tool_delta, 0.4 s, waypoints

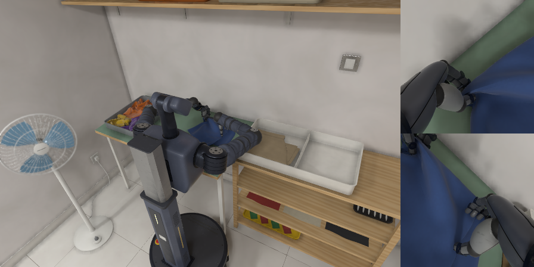R 71 1089 1452, 1 100 3, 43 -3 90, 65, tips 15 7 124, 21 87 125, 4 87 125, -13 87 122, -28 89 109. L -50 1079 1613, 3 100 -2, -60 0 -80, 4, tips 17 -37 124, 21 -57 126, 4 -55 126, -13 -51 122, -27 -51 109. Base. Camera 1880, -6 60 80, 100 9 0

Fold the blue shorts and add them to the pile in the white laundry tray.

R500500510501499500501t500500500i500500500m500500500r500500500l500499500 L500500500501500500496t500485495i499510496m501505498r500501499l500500500 B500500500
